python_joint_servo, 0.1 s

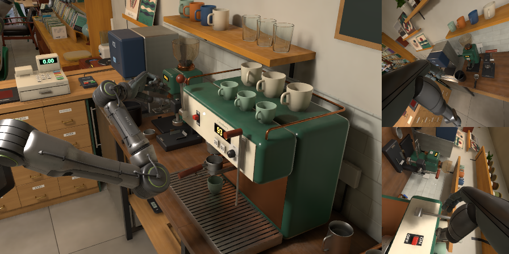R joints 33 48 138 2 -101 -27, 613 -503 461, 43 -84 -33, 90 38 20, 54, tips 18 20 148, 29 91 150, 7 92 149, -12 48 78, -26 46 70. L joints 120 8 38 13 -116 26, 711 -29 775, 0 0 -100, -100 0 0, 114, tips 18 13 147, 25 -124 148, 5 -124 149, -15 -125 145, -33 -123 122. Torso joints 877. Camera -573 -1006 978, 84 29 -45, 32 -95 -1
right.servo_j([0.574, 0.837, 2.403, 0.034, -1.759, -0.463])
right.gripper.move(0.054)
right.move_thumb(0.018, 0.020, 0.148)
right.move_index(0.029, 0.091, 0.150)
right.move_middle(0.007, 0.092, 0.149)
right.move_ring(-0.012, 0.048, 0.078)
right.move_little(-0.026, 0.046, 0.070)
left.servo_j([2.094, 0.137, 0.656, 0.235, -2.032, 0.456])
left.gripper.move(0.114)
left.move_thumb(0.018, 0.013, 0.147)
left.move_index(0.025, -0.124, 0.148)
left.move_middle(0.005, -0.124, 0.149)
left.move_ring(-0.015, -0.125, 0.145)
left.move_little(-0.033, -0.123, 0.122)
torso.move(0.877)

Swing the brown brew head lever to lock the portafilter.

right.servo_j([0.710, 0.629, 2.325, -0.302, -1.732, -0.629])
right.move_thumb(0.018, 0.019, 0.148)
right.move_little(-0.025, 0.046, 0.070)
left.servo_j([2.094, 0.135, 0.657, 0.236, -2.033, 0.457])
